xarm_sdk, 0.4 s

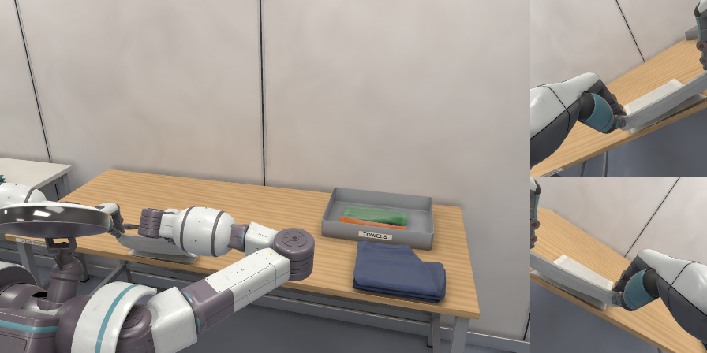R 692 -22 954, 36 5 -93, 93 2 36, 0, tips 22 46 154, 29 64 155, 6 63 154. L 688 208 951, 38 -5 -92, -93 -2 -38, 0, tips 22 -47 154, 31 -63 155, 6 -61 154. Base. Camera -588 -736 1799, 88 26 -40, 27 -96 -2
right.set_servo_cartesian([692.1, -21.8, 954.4, 158.6, -1.9, 92.2])
right.set_gripper_position(0)
right.move_thumb(21.8, 46.1, 154.0)
right.move_index(29.4, 63.8, 155.3)
right.move_middle(5.6, 63.2, 154.1)
left.set_servo_cartesian([688.0, 208.1, 950.6, -157.7, -3.0, -90.2])
left.set_gripper_position(0)
left.move_thumb(22.1, -47.2, 154.1)
left.move_index(30.8, -63.4, 155.2)
left.move_middle(5.9, -61.0, 154.0)
base.move(0.0, 0.0, 0.0)

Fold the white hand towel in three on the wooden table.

right.set_servo_cartesian([689.6, -22.1, 954.1, 158.6, -1.9, 92.2])
right.set_gripper_position(4)
right.move_thumb(23.6, 67.6, 146.4)
right.move_index(28.8, 49.2, 149.5)
right.move_middle(6.8, 57.0, 151.8)
left.set_servo_cartesian([688.2, 208.3, 950.6, -157.7, -3.0, -90.2])
left.move_thumb(23.6, -68.5, 146.6)
left.move_index(29.0, -48.0, 149.6)
left.move_middle(6.7, -55.9, 152.0)
base.move(-0.1, 0.0, 0.0)
